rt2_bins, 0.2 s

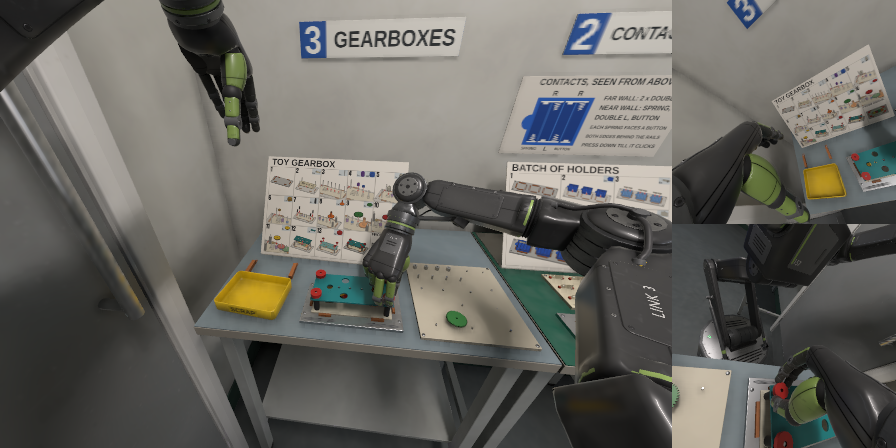R 388 -298 61, -1 -2 -100, -50 86 -1, 17, tips 16 31 124, 24 62 125, 7 63 124, -10 43 56, -22 42 51. L 516 -80 388, 0 0 -100, -94 33 1, 96, tips 15 12 123, 21 -106 124, 4 -106 125, -13 -107 122, -28 -104 102. Base. Camera 103 -41 445, 79 -37 -50, -42 -91 0

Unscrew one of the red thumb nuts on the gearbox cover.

0 129 128 128 130 129 212 250 128 128 128 128 128 128 128 128 128 128 128 128 128 128 128 128 128 128 128 128 128 0 128 128 128 128 128 128 128 128 128 128 128 128 128 128 128 128 128 128
